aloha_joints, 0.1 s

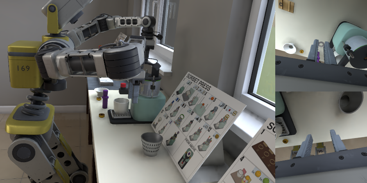R joints 105 51 -92 126 -76 92 -110, 339 -169 181, 0 0 -100, 9 -100 0, 46. L joints 118 43 -106 87 110 -96 50, 479 230 252, -1 1 -100, 13 -99 -1, 15. Torso joints 388. Base. Camera 142 -1063 497, 22 93 -30, 97 -21 8
[2.066, 0.742, -1.844, 1.521, 1.925, -1.668, 0.870, 0.14, 1.841, 0.890, -1.614, 2.197, -1.334, 1.610, -1.921, 0.42, 0.388, 0.000, 0.000, 0.000]

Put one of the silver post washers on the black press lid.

[2.061, 0.631, -1.803, 1.525, 1.959, -1.662, 1.016, 0.09, 1.841, 0.891, -1.614, 2.197, -1.334, 1.610, -1.922, 0.42, 0.388, 0.000, 0.000, 0.000]
